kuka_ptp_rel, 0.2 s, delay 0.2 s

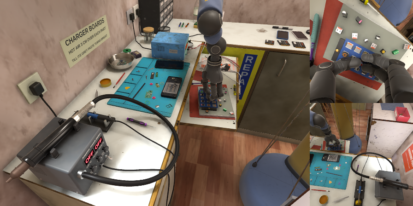R joints 74 61 -114 119 -60 -22 55, 486 -364 794, -5 2 -100, 3 100 2, 0, tips 0 -12 158, 15 9 160, -15 11 160. Torso joints 852. Base. Camera 943 228 1382, -21 -72 -66, -95 31 -4

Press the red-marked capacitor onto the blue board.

PTP_REL {A1 -0.32, A2 -0.01, A3 0.11, A4 0.15, A5 0.24, A6 -0.68, A7 1.55}
SET_middle({middle_x 0.0, middle_y -1.1, middle_z -0.2})
